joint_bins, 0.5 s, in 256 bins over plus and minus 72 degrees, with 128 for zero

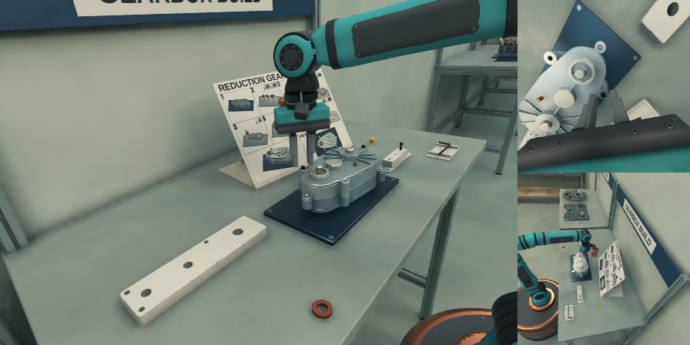R joints -13 -10 110 0 80 55, 537 106 110, 0 0 -100, 67 74 0, 24. Camera 181 633 382, 62 -66 -42, -75 -65 -8

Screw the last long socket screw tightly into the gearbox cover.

138 124 126 128 134 77 55
